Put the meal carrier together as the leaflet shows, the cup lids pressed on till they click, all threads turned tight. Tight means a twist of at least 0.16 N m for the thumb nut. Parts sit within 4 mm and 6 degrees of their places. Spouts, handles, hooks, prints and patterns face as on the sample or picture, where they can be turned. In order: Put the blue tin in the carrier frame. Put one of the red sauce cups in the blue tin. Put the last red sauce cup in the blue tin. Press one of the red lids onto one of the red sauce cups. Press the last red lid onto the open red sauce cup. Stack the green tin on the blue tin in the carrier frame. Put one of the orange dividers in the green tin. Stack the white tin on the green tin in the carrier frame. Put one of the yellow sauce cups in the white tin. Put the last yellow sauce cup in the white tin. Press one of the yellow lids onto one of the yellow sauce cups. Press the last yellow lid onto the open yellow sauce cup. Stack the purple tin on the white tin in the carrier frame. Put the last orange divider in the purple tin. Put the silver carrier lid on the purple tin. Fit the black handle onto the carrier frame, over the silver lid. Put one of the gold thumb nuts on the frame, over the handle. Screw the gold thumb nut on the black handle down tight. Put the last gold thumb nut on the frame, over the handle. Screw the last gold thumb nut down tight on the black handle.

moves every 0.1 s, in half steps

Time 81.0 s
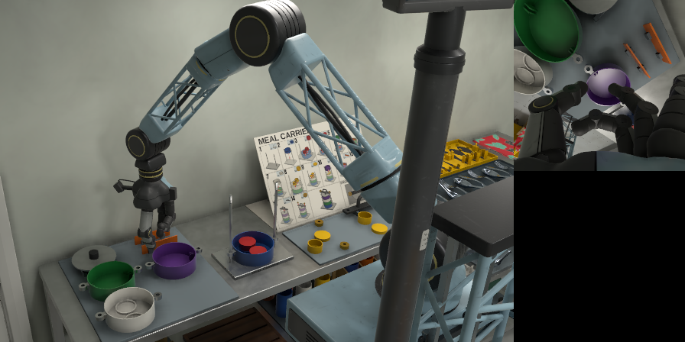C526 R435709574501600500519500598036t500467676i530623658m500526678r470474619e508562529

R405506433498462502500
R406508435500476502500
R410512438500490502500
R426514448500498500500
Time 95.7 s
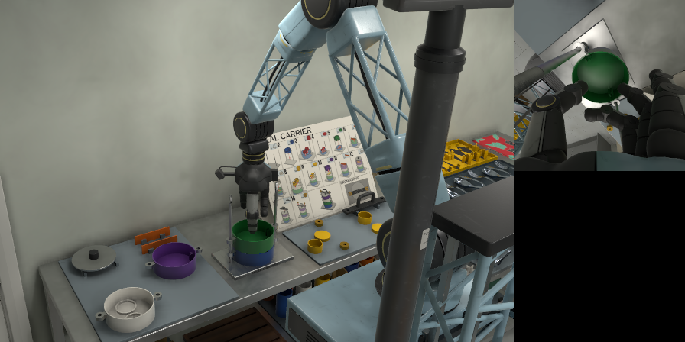C526 R502706595501600497503503600047t500471678i530592679m500541680r470489644e542546539

Rt500518498i500480507m500484499r500510510
Ri500480506m500486499r500508508
Ri500479505m500487499r500506507
Ri500479504m500489499r500504506
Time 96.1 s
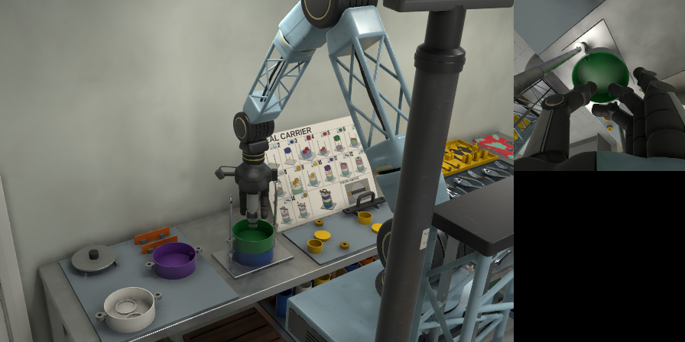C526 R502706595501600497503503600016t500484676i530566687m500524679r470499655e542546539

Ri500479502r500503505
Ri500481501r500503505
Ri500485500r500503505
Ri500488499r500503505
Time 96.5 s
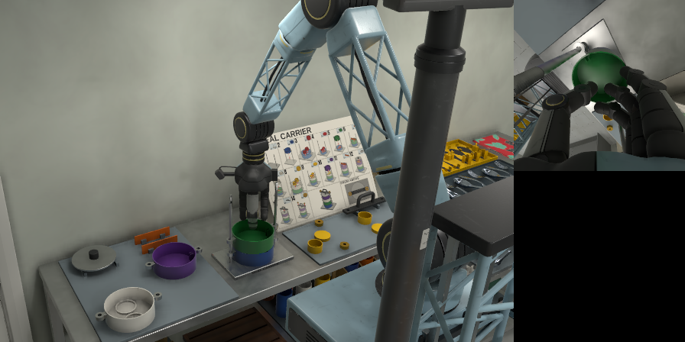C526 R502706595501600497503503600011t500485676i530543688m500519678r470502661e542546539

Ri500491499r500503505
Ri500493498r500504505
Ri500494498r500504505
Ri500494498r500504505
Ri500494498r500504505
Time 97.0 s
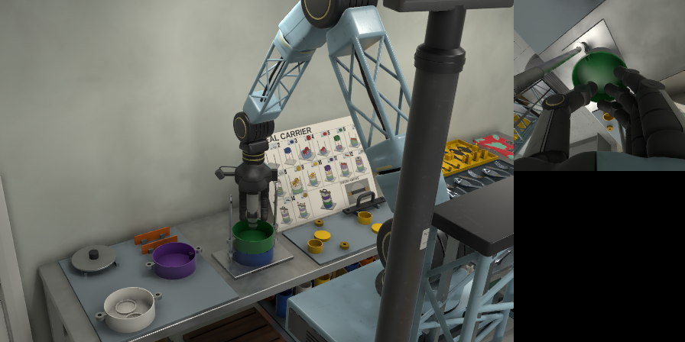C526 R502706595501600497503503600010t500485676i530532686m500519678r470508669e542546539

Ri500494498r500504505
Ri500495497r500505504
Ri500495497r500505504
Ri500495497r500505504
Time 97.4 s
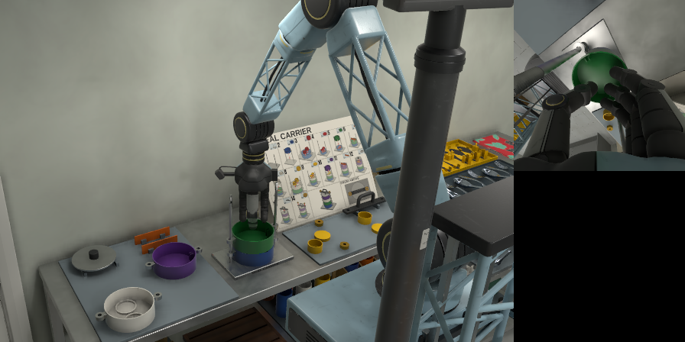C526 R502706595501600497503503600011t500485676i530525682m500519678r470514674e542546539

Ri500494497r500505504
Ri500495497
hold
hold
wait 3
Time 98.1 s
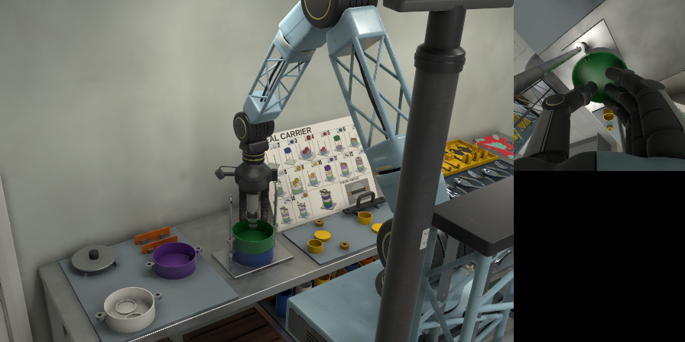C526 R502706595501600497503503600011t500485676i530519678m500519678r470519678e542546539

R490496514
R479494532
R462494549
R449496555498498500500
